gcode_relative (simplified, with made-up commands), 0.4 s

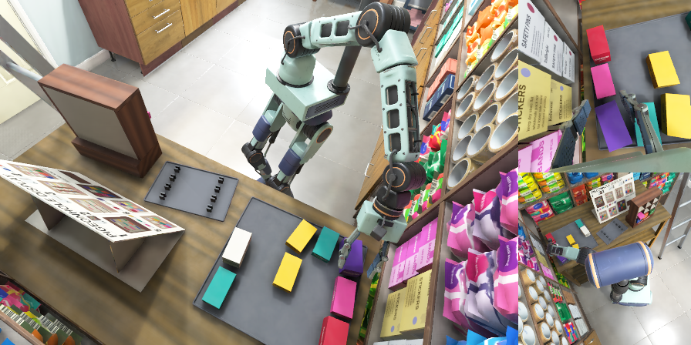R 292 673 943, 36 31 -88, 63 -77 -1, 67. Base. Camera 669 684 1656, -35 -46 -82, -85 52 7

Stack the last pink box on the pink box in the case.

G91 G1 X18.7 Y12.5 Z-31.8 A-3.6 B4.1 C-0.2 S67.2
